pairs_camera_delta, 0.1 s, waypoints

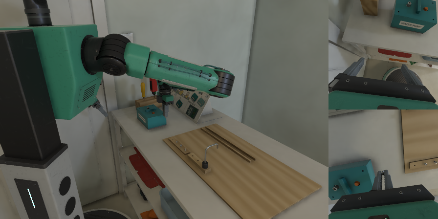R 7 25 1221, 2 92 39, 45 33 -83, 8. L -363 8 1302, 49 67 56, 46 34 -82, 110. Base. Camera 610, -3 -92 -40

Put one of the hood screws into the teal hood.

R: position x=-9 y=-21 z=+24 rotation rx=+0.1 ry=-0.2 rz=-0.4 grip=-7 | L: position x=-1 y=+0 z=-1 rotation rx=-0.9 ry=+0.1 rz=+0.0 | base forward=+0 left=+0 turn_left=+0.0
